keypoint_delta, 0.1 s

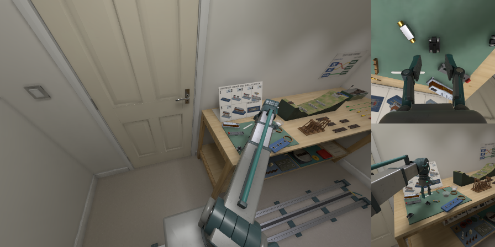R 507 669 608, 0 100 0, -82 0 -57, 46. Base. Camera 756, 0 70 72, 100 0 0

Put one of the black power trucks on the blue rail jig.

R500521493500501500500501501 B500500500
